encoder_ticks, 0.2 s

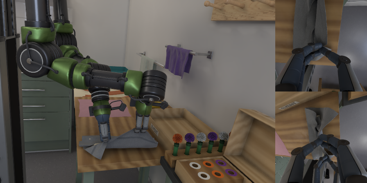R joints 21 -6 96 54 -104 80, 407 -217 103, 1 26 -97, -7 -96 -26, 0, tips 0 -6 142, 12 4 144, -12 5 145. L joints -66 6 80 10 -51 147, 289 -215 63, 17 8 -98, -3 -100 -8, 0, tips 0 4 142, 12 -6 145, -12 -6 145. Torso joints 754. Camera 199 -919 455, 25 93 -28, 97 -23 10
2285,1980,3139,2661,865,2960,0,0,-6,142,12,4,144,-12,5,145,1299,2118,2961,2160,1468,3717,0,0,4,142,12,-6,145,-12,-6,145,754

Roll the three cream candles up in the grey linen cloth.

2265,1975,3156,2648,877,2978,0,0,4,138,12,-3,141,-12,-3,141,1308,2103,2995,2180,1449,3694,0,0,-5,138,12,3,141,-12,2,141,754
